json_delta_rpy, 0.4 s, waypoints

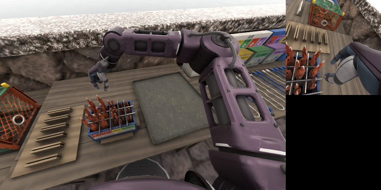R 413 164 229, -21 2 -98, 32 95 -5, 14, tips 13 20 104, 13 57 105, 5 36 61, -8 34 54, -18 33 49. Base. Head -1 50. Camera 128 -3 516, 64 -2 -77, -3 -100 0

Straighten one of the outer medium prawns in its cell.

{"arm": {"position": {"x": 14.8, "y": -13.7, "z": -27.1}, "rotation": {"roll": 7.1, "pitch": 13.7, "yaw": 26.4}, "grip": 0.23, "thumb": {"thumb_x": 0.0, "thumb_y": -1.6, "thumb_z": 0.3}, "index": {"index_x": -0.1, "index_y": 3.8, "index_z": 0.7}, "middle": {"middle_x": -0.5, "middle_y": 0.1, "middle_z": 0.7}, "ring": {"ring_x": -0.1, "ring_y": 0.1, "ring_z": 0.9}, "little": {"little_x": 0.3, "little_y": 0.0, "little_z": 0.6}}, "base": {"forward": -0.2, "left": 0.1, "turn_left": 0.0}}
